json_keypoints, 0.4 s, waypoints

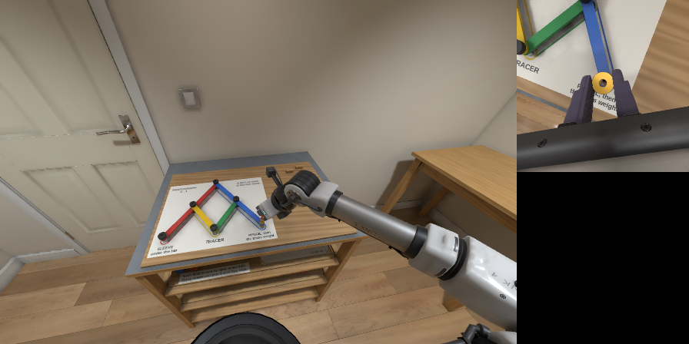R 622 -95 915, 46 29 -84, 53 -85 0, 24. Base. Camera 255 -14 1372, 77 -13 -62, -16 -99 0
{"arm": {"points": [566.6, -129.0, 1015.6, 610.5, -76.1, 914.8, 633.6, -113.0, 914.9]}, "base": [0.0, 0.0, 0.000]}

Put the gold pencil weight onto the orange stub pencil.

{"arm": {"points": [570.9, -126.5, 1014.8, 616.6, -76.2, 914.2, 636.5, -108.1, 914.3]}, "base": [0.0, 0.1, 0.000]}
